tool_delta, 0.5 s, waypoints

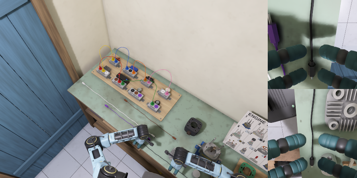R 224 1315 250, 6 100 -4, 61 0 79, 13, tips 19 -15 109, 19 15 109, -19 15 109, -19 -14 109. L 6 1385 426, -6 100 4, -63 -1 -77, 13, tips 19 15 109, 19 -14 109, -19 -15 109, -19 15 109. Base. Camera 1408, -3 85 53, 100 3 0

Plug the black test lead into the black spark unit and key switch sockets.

R500500500500500500501t500500500i500500500m500500500r500499500 L506500529501500500501t500501500i500499501m500501499r500500500 B500500500
